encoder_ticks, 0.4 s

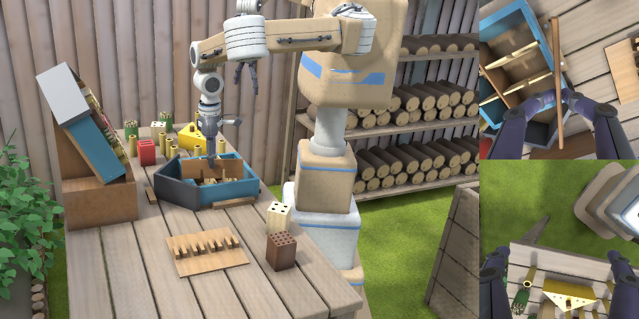R joints 110 52 -125 127 -68 -2 35, 300 -333 192, 0 0 -100, -58 82 0, 126, tips 0 -74 146, 0 74 147. L joints 93 35 -113 101 -70 1 67, 365 270 144, -6 0 -100, -4 100 0, 1, tips 0 9 146, 0 -9 146. Torso joints 609. Base. Camera 244 1413 715, 3 -90 -44, -100 -6 4
3299,2644,631,3491,1273,2030,2448,126,0,-74,146,0,74,147,3105,2449,766,3195,1253,2060,2811,1,0,9,146,0,-9,146,609,0,0,2048

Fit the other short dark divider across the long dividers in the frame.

3299,2645,631,3492,1274,2030,2448,126,0,-74,146,0,74,147,3080,2353,795,3202,1252,2053,3109,0,0,-4,140,0,10,136,609,0,0,2048
